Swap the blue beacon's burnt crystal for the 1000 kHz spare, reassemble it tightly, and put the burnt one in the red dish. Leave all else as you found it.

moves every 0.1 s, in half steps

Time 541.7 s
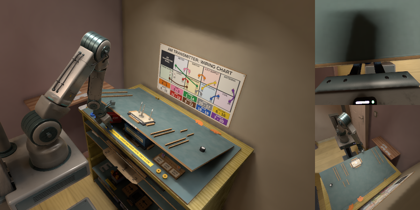C534 R438713498524595522569500428032e440574462

R505516505
hold
R500498500
hold
hold
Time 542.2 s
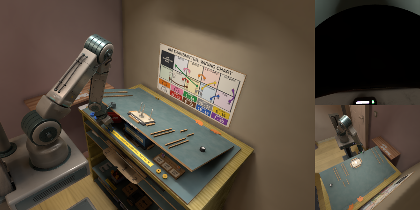C534 R439715498524595523569500428032e442576463

R500500500
R500504500
R500508500
R500510500
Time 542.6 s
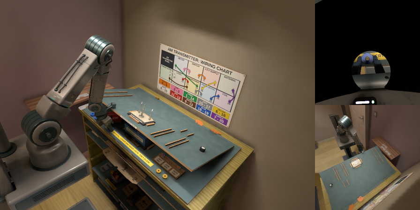C534 R439716498524594523569500428032e443577464

R500510500
R500500500
hold
R500500500
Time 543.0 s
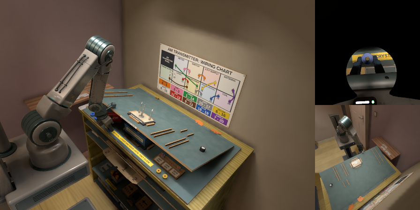C534 R439717499524594523569500428032e443577464

hold
hold
hold
R500500498500500500508
hold
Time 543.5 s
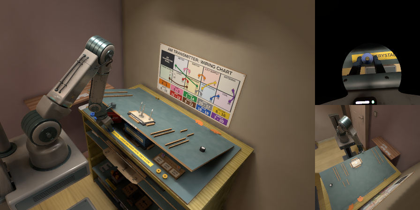C534 R439717498524594523569500428040e443577464

hold
hold
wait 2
R495476495
R489450488500500500497
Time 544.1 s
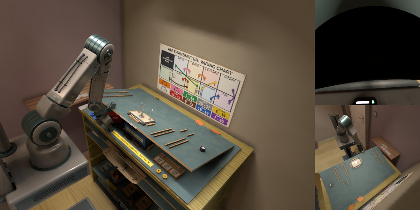C534 R438714498524595523569500428039e442576463

R482426484
R481416482e423418450
R484406485e401412439
R489400488
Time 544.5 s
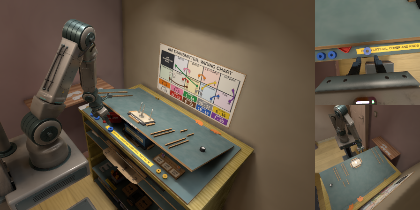C534 R435696494524594523569500428037e427560453

R492402494
R498408500e444450419
R500416502e471462419
R504416499
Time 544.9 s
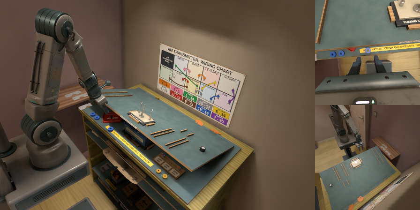C534 R435677494524594523569500428037e414548436

R502412500
R494430508
R484464520497498503500
R469490542495498505500
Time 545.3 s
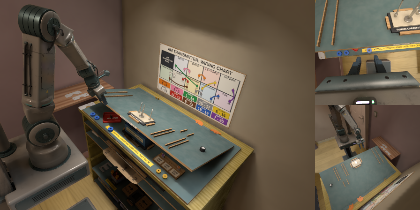C534 R433665497523595522570500428037e408544425

R454498564495500505500
R436498585494502508500
R423498600492500508500
R415498617492500510500e539542596
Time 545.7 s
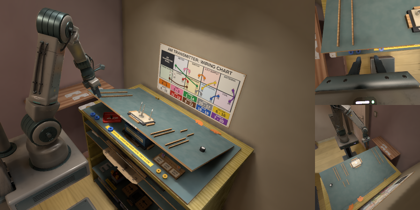C534 R420665516519597517570499428037e414548437

R405498629490500511500e532554610
R399496637490500511500e520568621
R393498640491498512500
R393498640491500512500
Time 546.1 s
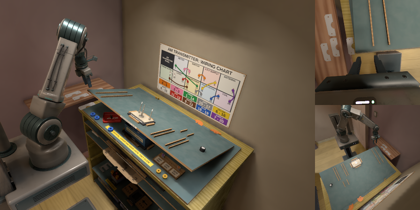C534 R399664544511599510570500428037e418562461

R399498637491500512500
R404498632492500510500
R410496624494498510500
R423496609496498507500e435612589
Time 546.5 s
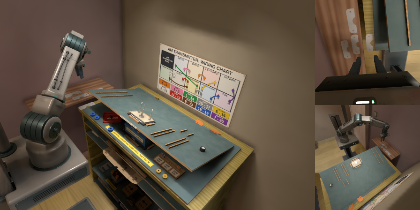C534 R380664570504600503570499428037e408582485

R435498591496500507500
R453498571497500507500
R466498549499500504500
R482504529500500502500
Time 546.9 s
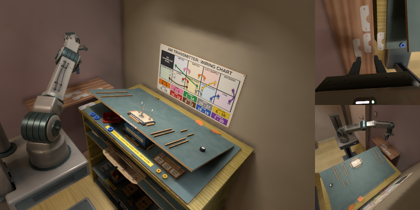C534 R370664583500600500570500428037e394603497

R495518512
R501538504
R504558501
R500580502
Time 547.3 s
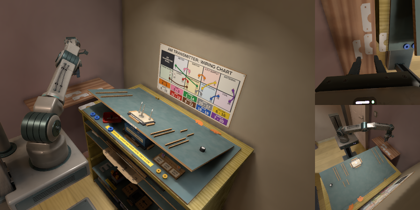C534 R370674584500600500570500428037e393608499

R500596502
R500602500
R502604500
R500598500
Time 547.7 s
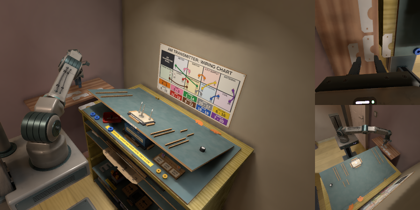C534 R370695584500600500570500428037e394615501

R500590502
R500572502
R500552500
R500528500
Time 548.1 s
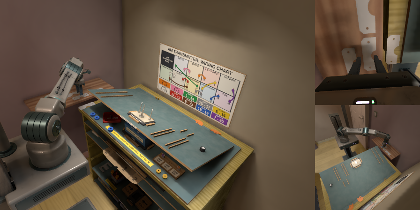C534 R370708584500600500570500428037e393624502

R500512500
R500502500
hold
hold
R500506498500502500500
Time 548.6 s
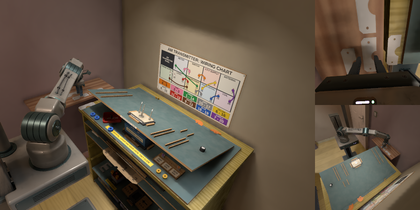C534 R370709584500600500570500428037e393625503

R498512499
R498516499
R498512500
R500506500
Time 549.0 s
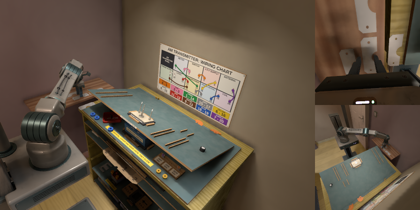C534 R369712584500600500569500428037e392626503

hold
hold
hold
R502502500
R500504500
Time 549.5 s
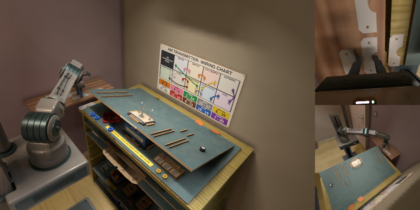C534 R369712584500600500569500428037e392627503

R500506498
R500506498
R502506500
R502506500
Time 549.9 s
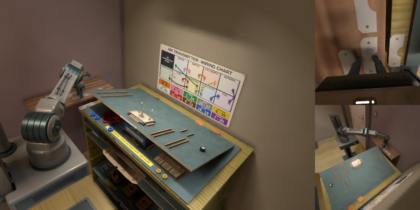C534 R369713583500600500569500428037e392627503

R500500500
hold
hold
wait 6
R502498500500500500487
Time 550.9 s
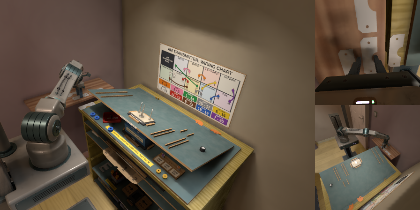C534 R369713584500600500569500428037e392627503

hold
hold
R500500500
hold
hold
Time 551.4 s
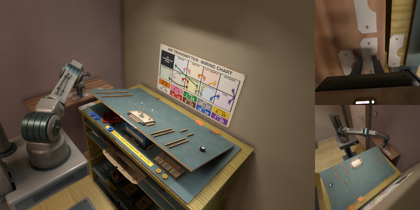C534 R370713584500600500569500428029e392627503

R500492500
R500482500
R500466500
R500448498
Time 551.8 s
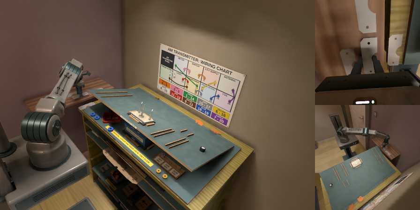C534 R369710584500600500569500428029e393625503

R500414498
R500378498
R500346498
R500336498
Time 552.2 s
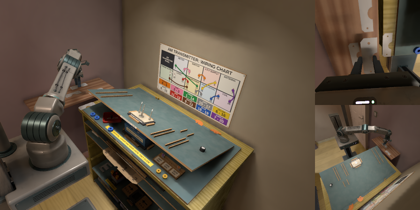C534 R369687584500600500569500428029e393612500

R500358498
R503396495498502500500
R522450491498514499500
R550488484495528497500
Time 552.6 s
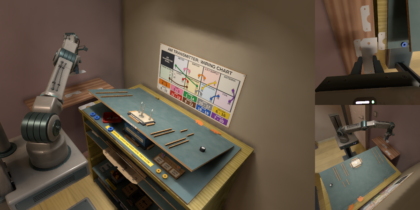C534 R371664583500600500566500425029e391604497

R589512469490552494500e561470488
R623516457486574493500
R653522443482592492500
R670526437480602494500
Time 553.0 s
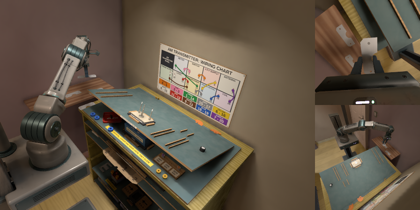C534 R390667576503600492532492406029e406597494

R676530436479608499500
R672532437478608503500
R655532441479600505500e597520477
R634532450483586506500
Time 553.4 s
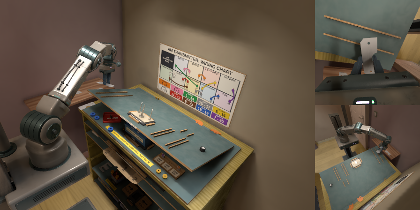C534 R428674561489597478452475416029e425598489

R600532462489564507500
R566532474493542506500
R529532485497522503500
R506530492
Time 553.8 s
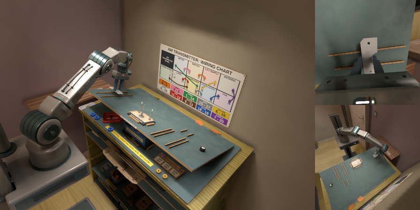C534 R444681555477595478428468438029e436601486

R497518497
hold
hold
hold
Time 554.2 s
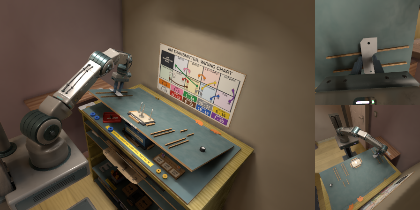C534 R443683555477595478428468438029e436602486

R496504501e498510500
R495508503
R494514499
R495516497
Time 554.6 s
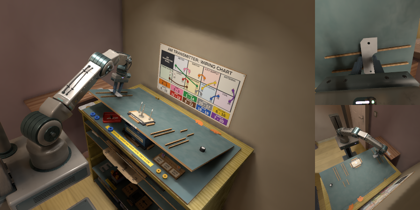C534 R442685555477595478428468438029e436603486

R497514497
hold
R500500500
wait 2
R500502500
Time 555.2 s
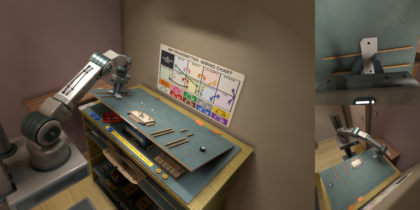C534 R442687555477595478428468438029e436603486

hold
R500504498
R500504498
R500504498
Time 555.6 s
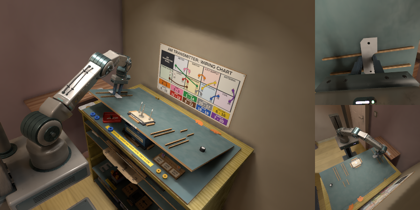C534 R442687555477595478428469438029e436603486

R500504498
R500500500
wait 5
R500500500500500500510
R500500500500500500508
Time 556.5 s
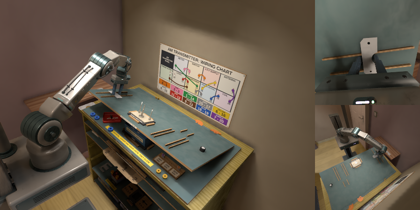C534 R442687555477595478428468438038e436604486

hold
hold
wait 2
R505470505
R513434511
